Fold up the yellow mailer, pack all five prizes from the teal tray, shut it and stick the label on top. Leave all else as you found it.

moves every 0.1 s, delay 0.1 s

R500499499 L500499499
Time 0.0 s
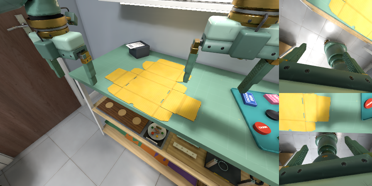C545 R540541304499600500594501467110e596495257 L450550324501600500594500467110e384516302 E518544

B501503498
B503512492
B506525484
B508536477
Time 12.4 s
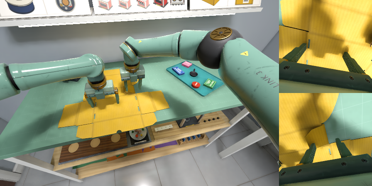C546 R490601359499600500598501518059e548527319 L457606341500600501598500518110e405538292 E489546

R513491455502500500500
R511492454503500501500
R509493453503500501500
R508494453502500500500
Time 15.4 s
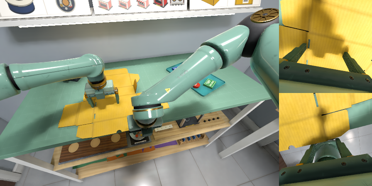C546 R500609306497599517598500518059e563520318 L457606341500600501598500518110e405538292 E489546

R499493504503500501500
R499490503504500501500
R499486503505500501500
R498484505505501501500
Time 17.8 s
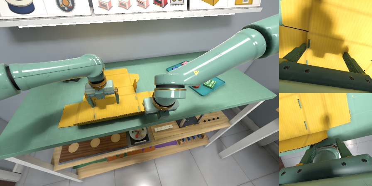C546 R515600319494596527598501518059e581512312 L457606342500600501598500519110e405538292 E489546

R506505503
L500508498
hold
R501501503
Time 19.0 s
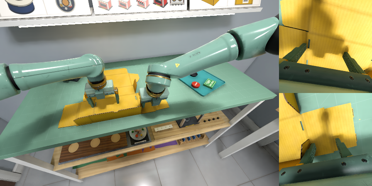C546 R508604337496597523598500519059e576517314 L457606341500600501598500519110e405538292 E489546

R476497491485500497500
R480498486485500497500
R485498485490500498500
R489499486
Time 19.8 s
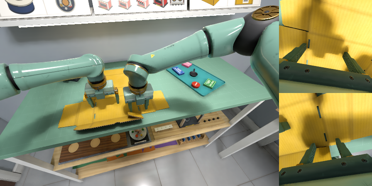C546 R495603330500600502598500519059e562519317 L457606341500600501598500518110e405538292 E489546

R493495525514500503500
R495494523517500504500
R498493518518500504500
R501494513518500504500
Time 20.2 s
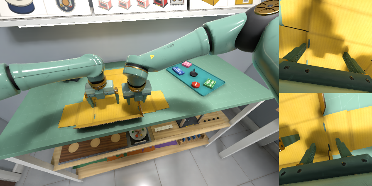C546 R493600339496597523598500519059e561516317 L457606341500600501598500518110e405538292 E489546

R503496507519500504500
R504497503519500504500
R504498499519500504500
R503500496518500504500
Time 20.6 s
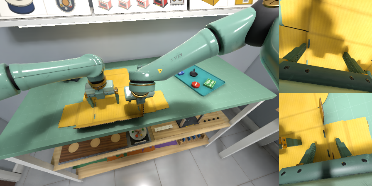C546 R495599342491587549598500518059e562513316 L457606341500600501598500518110e405538292 E489546

R501502493518500504500
R500505491517500504500e475498498
R499508491513499503500e461488493
R500509497509500502500e452478486
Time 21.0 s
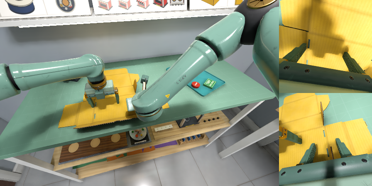C546 R495600338486571569598501519059e556512316 L457606341500600501598500518110e405538292 E489546

R500506506e469484489
R499502512498500499500
R498504516494500499500
R497506517492500499500
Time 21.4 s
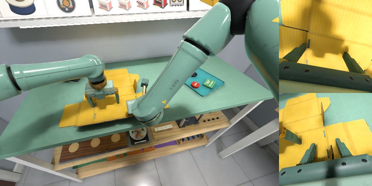C546 R495602341486570571598500519059e544505312 L457606342500600502598500518110e405538293 E489546

R497507517492500498500
R497508516492500498500
R498510510495500499500
R500511504497500500500
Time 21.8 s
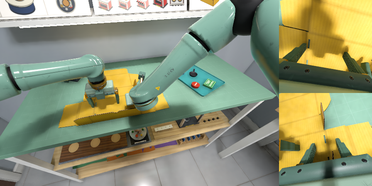C546 R494604347488578561598500519059e548506313 L457606342500600501598500518110e405538292 E489546

R501512499497500500500
R501512499497500500500e504511505
R501510499e504511505
hold
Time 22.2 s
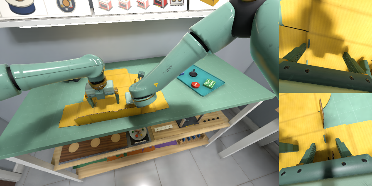C546 R494605347489582557598500519059e549507314 L457606342500600501598500518110e405538293 E489546

hold
hold
R501509501503500500540 L496492495499500500470
R501509501503500500540 L491474490
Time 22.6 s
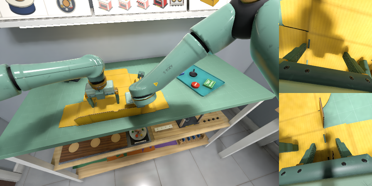C546 R494606346489582556598500519060e550508314 L457606341500600501598500518110e405538293 E489546

R500509500503500501537 L485459486501499500500
L480456480502499500500
L473464472503500501500
L468473466504500501500
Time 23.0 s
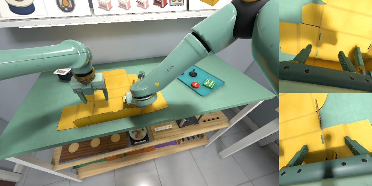C546 R494606346488582556598501519110e551508314 L449590334500600504598499519080e396529287 E489546

L467481461504500501500
L469486458503500501500
L473493453
L478502452
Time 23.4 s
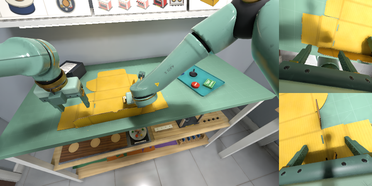C546 R494606346488582556598501519110e551508314 L436583317499599511598499519080e379523272 E489546

L483519462502500501500
L488535477506500502500
L493543493509500502500
L495541506510500502500
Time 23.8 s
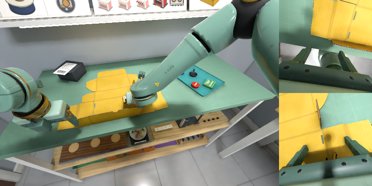C546 R494606346488582556598501520110e551508314 L429593304497598517598500519080e369528259 E489546

R499509501 L492529518
L489517526
L493507531501500500500
L501502533500500500500
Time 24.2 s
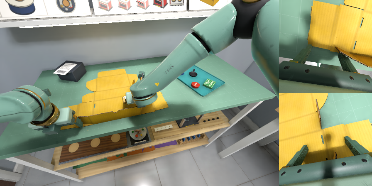C546 R494606346488582556598501519110e551508314 L426604314496597524598500519080e370536261 E489546

L512500532496500499500
L521499528491499498500
L526498519489499498500
L527496509488500497500
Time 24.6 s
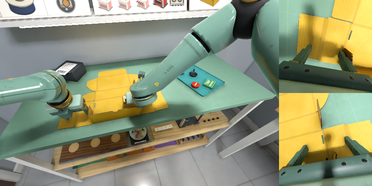C546 R494606346489582556598501519110e551508314 L434603325497599513598500519080e379535274 E489546

L525495501490500497500
L523495496492500498500
L519496493
L514496492
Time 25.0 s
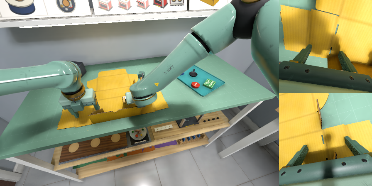C546 R494606346489582556598501519110e551508314 L443602324500600501598500519080e385533280 E489546

L509496492
L505496498
L499496516
L493496534
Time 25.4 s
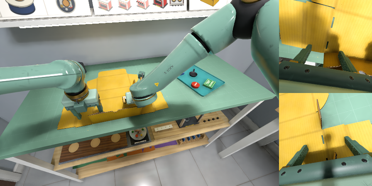C546 R494606347489582556598501519110e551508314 L446600322500600501598500519080e387532281 E489546

L484496542
L475496543
L463497534
L454497525
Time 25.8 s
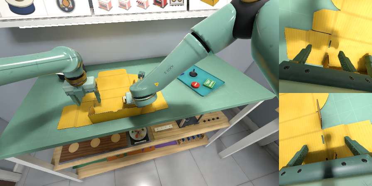C546 R494606346489582556598501519110e550508314 L436598341500600500598500519080e391533284 E489546

L449497520
L450497518
L457498516
L464499513
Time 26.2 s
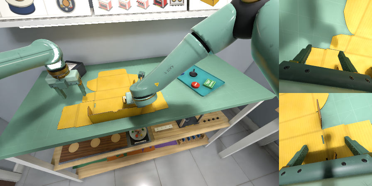C546 R494606346489582556598501519110e551508314 L418596348501600501598499519080e388535282 E489546

L479500507
hold
L499500501
hold
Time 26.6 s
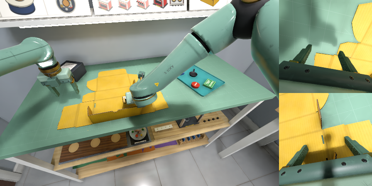C546 R494606346489582556598501519110e551508314 L411596351500600501598499519080e388536282 E489546

L500503500
L499515497500499500500
L497526494500498500500
L497525496
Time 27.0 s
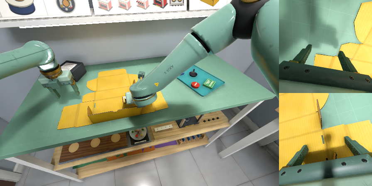C546 R494606346489582556598501519110e551508314 L410600350500600501598500520080e387537282 E489546

L499518499
L503510501
L506505502
L507503502
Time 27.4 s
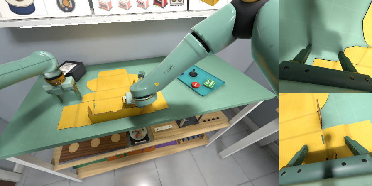C546 R494606346489582556598501519110e551508314 L411607349500600501598500521080e387541281 E489546

L507501502
L506500502
L506498502
L505496501
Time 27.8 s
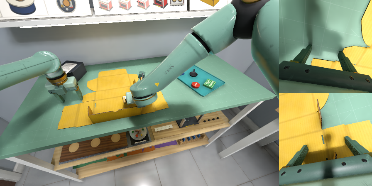C546 R494606346489582556598500519110e551508314 L412607350499600501598501521079e388541282 E489546

R499509500 L506493501
L506491500
L507488501
L507486501
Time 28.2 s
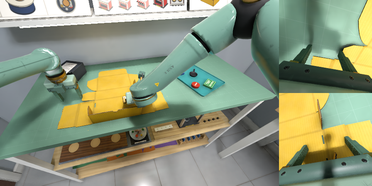C546 R494606346489582557598500519110e551508314 L413604350499600501598501522079e388540282 E489546

L509485501
L512486502
L514487502
L515489503
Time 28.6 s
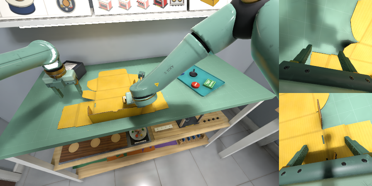C546 R494606347489582557598500519110e551508314 L415597350499600501598500521079e389537283 E489546

L518491503
L523493505
L528497506
L529501507
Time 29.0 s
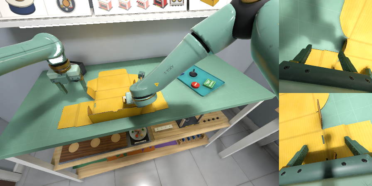C546 R494606347489582557598501519110e551508314 L423593352500600501598499521080e392534285 E489546

L527503507
L524507506
L521511506
L517515505
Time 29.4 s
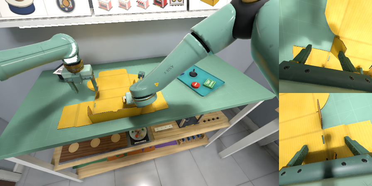C546 R494606346489582557598500519110e550508314 L434595354500600501598500521080e399534290 E489546

L513516503
L509516502
L507513502
L514507504
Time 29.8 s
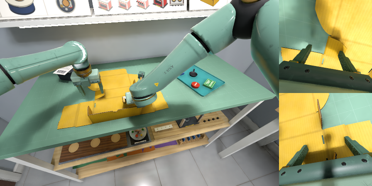C546 R494606346489582557598500519110e550508314 L439602355500600501598500521080e404538292 E489546

L521502505
L518497505
L509494503
L495490503
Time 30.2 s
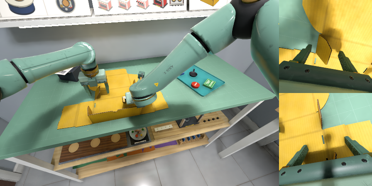C546 R494606346489582557598501519110e550508314 L447602357500600501598500521080e409539294 E489546

L485489503
L479491505
L479495507
L486498505
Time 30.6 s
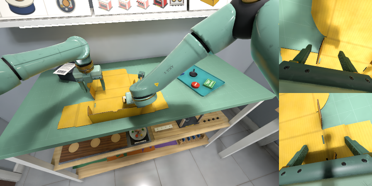C546 R494606346489582557598501519110e551508314 L440598358500600501598499521080e408537294 E489546

L495500502
hold
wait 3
L500501501
hold
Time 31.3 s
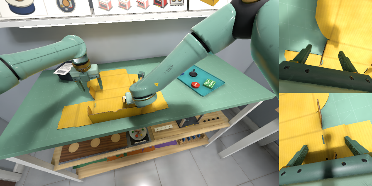C546 R494606346489582557598501519110e550508314 L438597359500600501598500521080e407537293 E489546

hold
L500500501
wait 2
R500510500 L500500500500500500460
R500511500 L500500500500500500460
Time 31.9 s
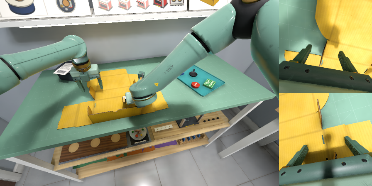C546 R494606346489582557598501519110e550508314 L438598360500600501598500521080e408537294 E489546

L499501501500500500460
L500501501500500500460
L502501502
L502500502
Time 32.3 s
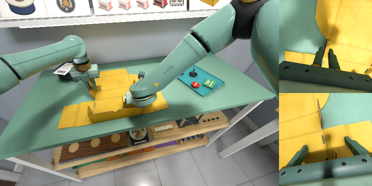C546 R494606347489582557598501519110e551508314 L438598360500600501598500521003e408538294 E489546

L502498500506500502500e489492495
L502495497513500503500
R499511500502500500500 L502494494516500503500
L502495493515500503500
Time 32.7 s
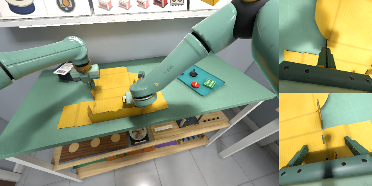C546 R494605346489582557598501519110e551508314 L439596359497599511598501521002e403535292 E489546

L502496493514500503500
L503497492515501502500
L503498491515501502500
L503499490514501503500
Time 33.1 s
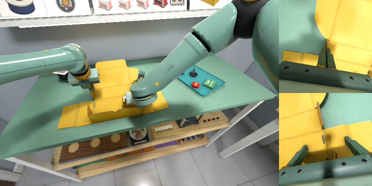C546 R494605346488582556598501520110e551508314 L439594356492593535598501521002e394532286 E489546

L504501490514500503500
L504502489512501502500
L505504487501501499500
L505507485490501497500
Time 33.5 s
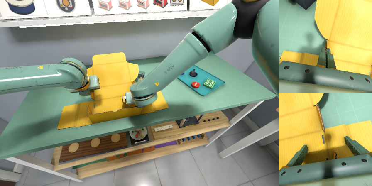C546 R494605346488582556598501520110e551508314 L440592353487582556598500521002e388532282 E489546

L507509483483501496500
L509510482481502495500
L509511485482503494500
L508512486483504495500
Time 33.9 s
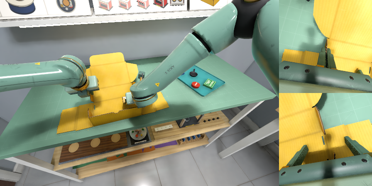C546 R494605346488582556598501520110e551508314 L440593348489589544597501523003e389530282 E489546

L508512488484503495500
L507513489484503496500
L507515488485503496500
L508517486488503496500
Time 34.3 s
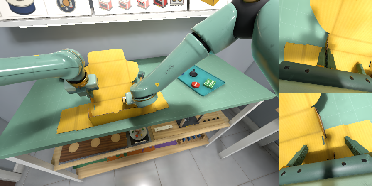C546 R494605346488582557598501520110e551508314 L441594344494596526597500523003e391529284 E489546

L507519486494503498500
L507522487500503500500
L506524489502503500500
L505524492502503500500
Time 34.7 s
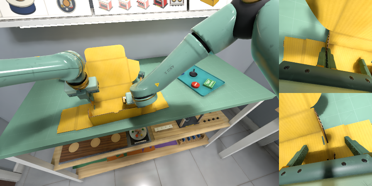C546 R494606347488582557598501520110e551508315 L442596340494596526597500523003e389530283 E489546

L504521496
L503518500
hold
hold
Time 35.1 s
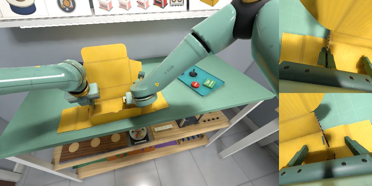C546 R494605347488581557598501520110e551508315 L443598337493595530597500522003e388531283 E489546

L503520500
L504525498
L503524499
hold
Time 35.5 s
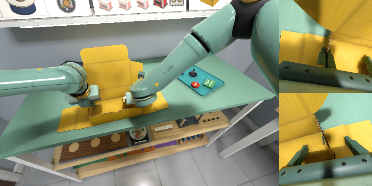C546 R494605347488582557598500519110e551508315 L444600336493595530597500522003e388533283 E489546

hold
hold
hold
R500506503502500500460
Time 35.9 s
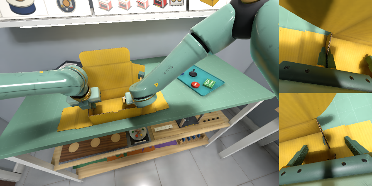C546 R494605347489581557598500519110e550508315 L444602336494595530598500521002e388533283 E489546

R500502503502500500460
R501501502502500500460
R500500501501499501460
R500501501501499501460
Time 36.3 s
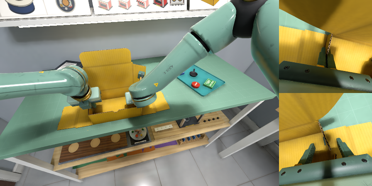C546 R494605346489581557598500518065e550507314 L444602336494595530598500521002e388533282 E489546

R500502502501500500465
R500505501
R499508501
hold
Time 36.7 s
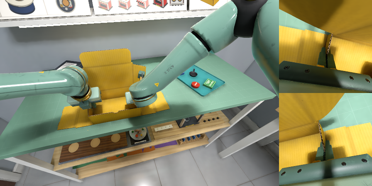C546 R494604346489581558598500519003e550507314 L444602336494595530598500521002e388534282 E489546

hold
L500510500497500500528
hold
hold
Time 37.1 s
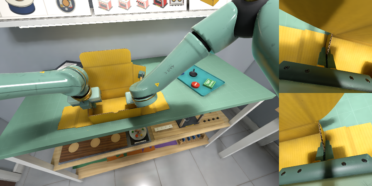C546 R494604346488581558598500519002e550507314 L444603336494595529598500521017e388534282 E489546

R500509501 L499502501
L500497499
L501487495502500500500
L502474491505499501500
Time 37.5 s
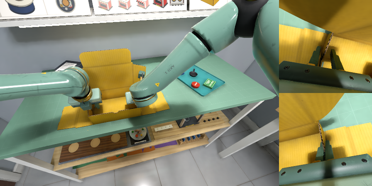C546 R494604346488581558598500519002e551507314 L444603335494596528598500521030e388534282 E489546

L502462486507499502500
L499457484507499502500
L484467484501499500500
L466481485493499498500
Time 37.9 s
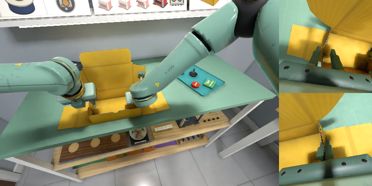C546 R494604346488581558598500519002e550507314 L444587329492592537598500522030e385525278 E489546

L454493488488499497500
L450500490485500497500
L448504490484500497500
L449507490485500496500
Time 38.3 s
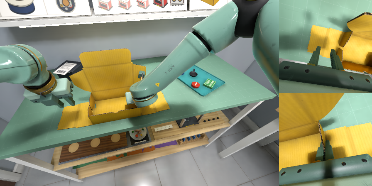C546 R494604346488581558598501519002e551507314 L425584324496598521597499522030e374524266 E489546

L453515491487500497500
L460523492489500498500
L469526494493500499500
L478524496496500499500
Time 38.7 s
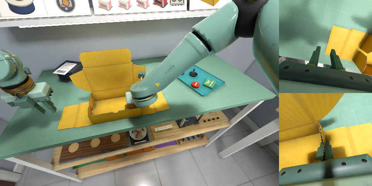C546 R494604346488581558598500519002e551507314 L406591320500600503597499522030e368528258 E489546

L489515498
hold
hold
L499500501
L499503502
